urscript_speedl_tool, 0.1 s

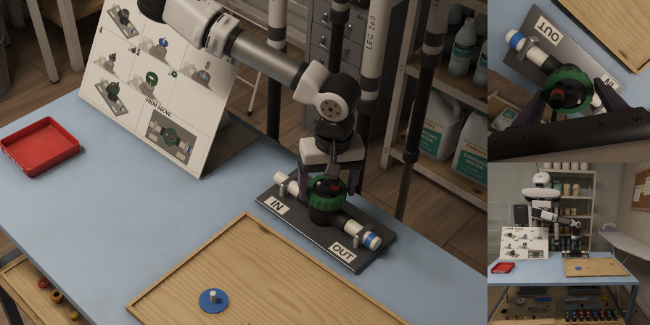R 151 934 906, -1 100 0, -99 -1 -13, 83. Base. Camera 1018, -1 69 73, 100 1 0

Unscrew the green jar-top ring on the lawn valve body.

speedl(in_tool([0.000, 0.000, 0.000, -0.01, 0.03, 2.03]), a=5)
rq_move(62)
set_base([0.000, 0.000, 0.00])
